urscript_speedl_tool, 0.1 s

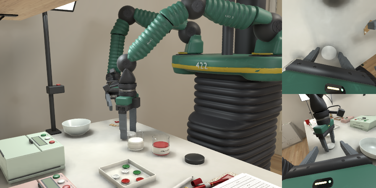R -80 244 1102, 22 34 -91, -97 0 -24, 87. L -53 325 1001, 0 100 0, 37 0 93, 75. Camera 341, 0 17 98, 100 2 0

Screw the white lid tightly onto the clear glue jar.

speedl(in_tool([0.000, 0.000, 0.000, 0.00, 0.00, 0.00]), a=5) # right
rq_move(52) # right
speedl(in_tool([0.000, 0.003, -0.004, -0.01, -0.02, 0.00]), a=5) # left
rq_move(174) # left
